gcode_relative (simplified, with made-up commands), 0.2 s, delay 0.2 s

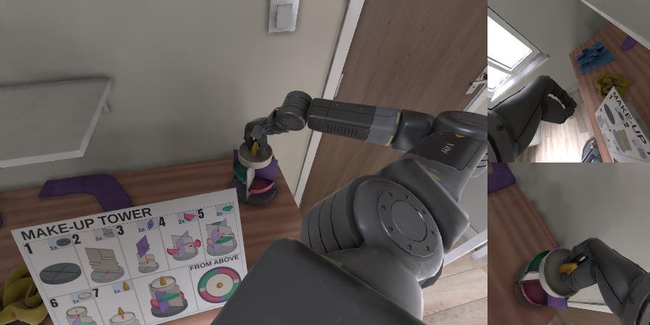R 337 -508 196, 4 0 -100, 97 -22 4, 17, tips 15 30 124, 21 62 125, 4 61 125, -12 56 122, -28 59 109. L 410 74 384, 0 0 -100, -52 -85 0, 0, tips 13 -40 123, 23 -46 124, 7 -50 125, -10 -41 61, -21 -40 55. Base. Head -52 45. Camera 42 -66 675, 43 -55 -71, -79 -61 0

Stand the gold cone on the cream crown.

T1 G91 G1 X0.5 Y-0.8 Z1.7 A0.0 B0.0 C0.0 S2.2
T1 M100 (thumb) -0.2 -10.7 3.0
T1 M100 (index) 0.7 6.7 1.7
T1 M100 (middle) -0.4 3.0 0.8
T2 G91 G1 X0.0 Y0.0 Z0.0 A0.0 B0.0 C0.0 S0.1
